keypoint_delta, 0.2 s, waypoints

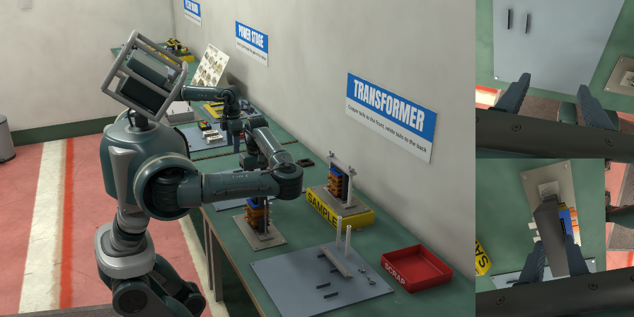R 38 795 1454, 0 100 0, -94 0 -35, 28. L -46 780 1744, 0 100 0, 34 0 -94, 67. Base. Camera 1776, -2 43 90, 100 4 0

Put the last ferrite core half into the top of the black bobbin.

R500511500489500496511500504 L500500500 B500500500
